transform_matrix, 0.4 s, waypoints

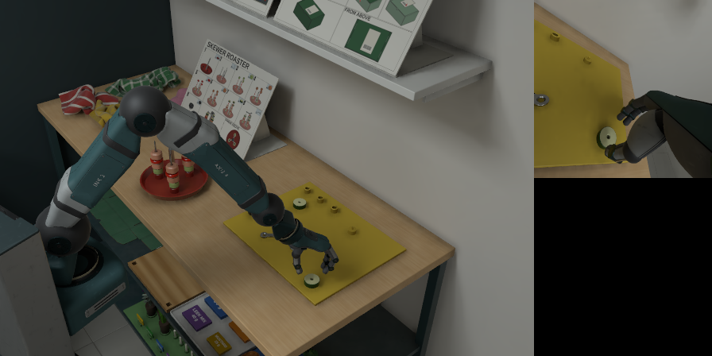R 464 -386 61, 0 0 -100, 70 -71 0, 47, tips 15 16 125, 24 78 126, 7 78 125. Base. Camera -461 -941 1081, 66 49 -57, 60 -80 0
matrix: 0.713 0.701 0.002 0.464 0.701 -0.713 0.003 -0.386 0.003 -0.001 -1.000 0.061; gripper: 0.047; thumb: 0.015 0.016 0.125; index: 0.024 0.078 0.126; middle: 0.007 0.078 0.125
base: 0.000 0.000 0.000

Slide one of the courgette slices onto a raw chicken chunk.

matrix: 0.712 0.702 0.006 0.464 0.702 -0.712 -0.001 -0.386 0.003 0.005 -1.000 0.025; thumb: 0.015 0.015 0.125
